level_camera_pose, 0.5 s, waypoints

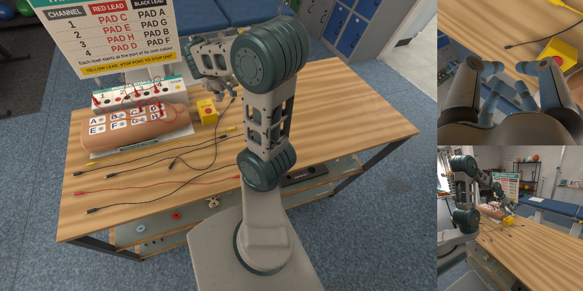R 15 541 649, 22 83 51, -98 16 15, 35, tips 0 -27 157, 27 0 158, 0 27 157, -27 0 158. Base. Head -18 56. Camera 1526, 0 83 56, 100 0 0
R504635412522583551402516515035t500500500i500500500m500500500r500500500 B500500500 E500500

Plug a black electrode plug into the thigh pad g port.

R514661430524572565416549477036t500499501r499500500 E501500
